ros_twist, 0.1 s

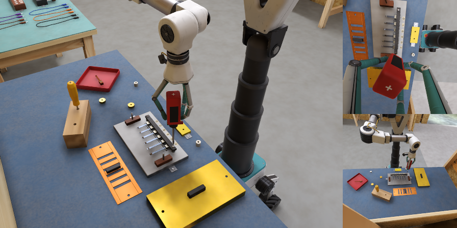R 443 57 181, -2 4 -100, -85 52 3, 23, tips 0 -44 198, 4 4 199, -3 4 199. Base. Camera 884 592 808, -45 -59 -67, -79 61 0

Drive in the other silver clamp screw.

twist: {linear: {x: 0.007, y: 0.001, z: 0.017}, angular: {x: 0.00, y: 0.00, z: 0.00}}
gripper: {position: 0.060}
thumb: {thumb_x: 0.000, thumb_y: 0.000, thumb_z: 0.000}
index: {index_x: 0.000, index_y: 0.000, index_z: 0.000}
middle: {middle_x: 0.000, middle_y: 0.000, middle_z: 0.000}
cmd_vel: {linear: {x: 0.000, y: 0.000}, angular: {z: 0.00}}
